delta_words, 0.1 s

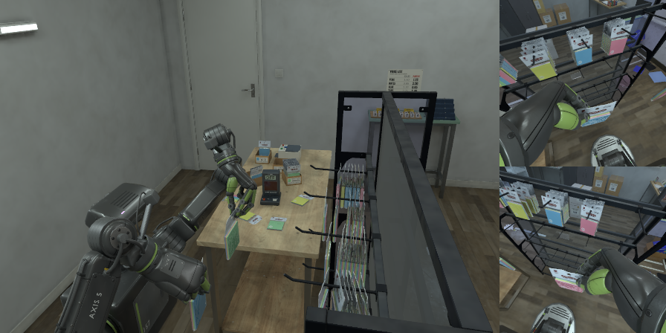R -140 535 622, 2 87 49, 96 13 -26, 0, tips 14 42 124, 24 53 125, 6 54 125, -10 43 56, -22 42 51. L -60 541 913, -24 88 -41, -95 -14 26, 0, tips 14 -39 124, 23 -50 126, 5 -51 125, -10 -43 56, -22 -41 51. Base. Camera 1091, -2 40 91, 100 4 0

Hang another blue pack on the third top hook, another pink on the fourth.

R right 0 tipaway 0t502511496i498493497m500496498r500499500l501499501 L right 0 tipaway 0t502488496i498506498m500505498r500501500l500500500 B514478498
